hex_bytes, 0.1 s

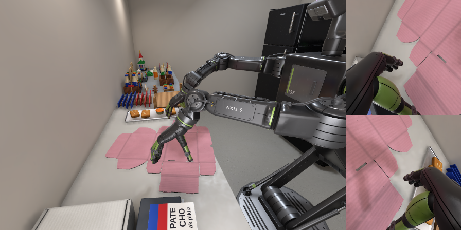R 13 409 838, 11 96 25, -99 13 -5, 96, tips 15 -12 123, 21 106 124, 4 106 125, -13 107 122, -28 104 102. L -19 383 445, 7 97 -23, 97 -12 -23, 96, tips 15 12 123, 21 -106 124, 4 -106 125, -13 -107 122, -28 -104 102. Base. Camera 1312, -2 44 90, 100 5 0

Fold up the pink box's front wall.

80B82B84B8008008000008008008008008008008008008008008008008008008007F67B48A67F67FD80D000800800800800800800800800800800800800800800800800800800
